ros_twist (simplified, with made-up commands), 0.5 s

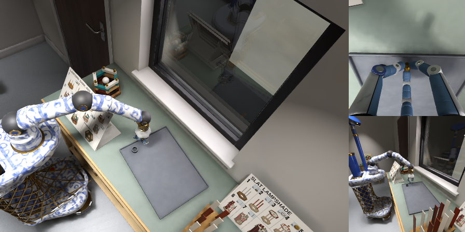R 559 -335 39, 1 0 -100, 78 -63 1, 11, tips 0 -13 146, 12 6 146, -12 7 146. Base. Camera 58 -835 1423, 47 30 -83, 71 -69 15

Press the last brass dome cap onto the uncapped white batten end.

twist: {linear: {x: 0.015, y: 0.208, z: 0.116}, angular: {x: 0.01, y: 0.00, z: 0.00}}
gripper: {position: 0.000}
thumb: {thumb_x: 0.000, thumb_y: 0.000, thumb_z: 0.000}
index: {index_x: 0.000, index_y: 0.000, index_z: 0.000}
middle: {middle_x: 0.000, middle_y: 0.000, middle_z: 0.000}
cmd_vel: {linear: {x: 0.000, y: 0.000}, angular: {z: 0.000}}
